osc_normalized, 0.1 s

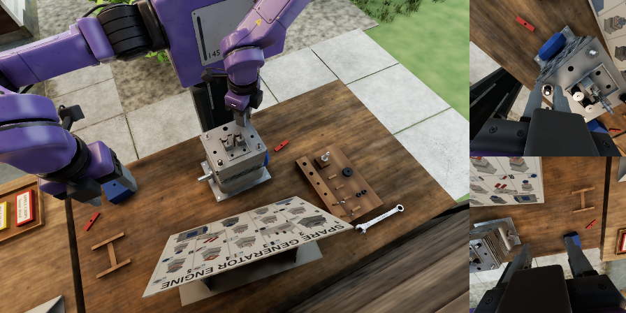R 390 -383 1125, 0 0 -100, -1 -100 0, 60. L 279 -48 1021, 0 0 -100, 59 -81 0, 22. Base. Camera 627 -217 1539, -43 16 -89, 43 90 -4

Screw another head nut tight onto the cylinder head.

[0.000, 0.000, 0.000, 0.000, 0.000, 0.000, -0.29, 0.000, 0.000, 0.000, 0.000, 0.000, 0.000, 0.54, 0.000, 0.000, 0.000]
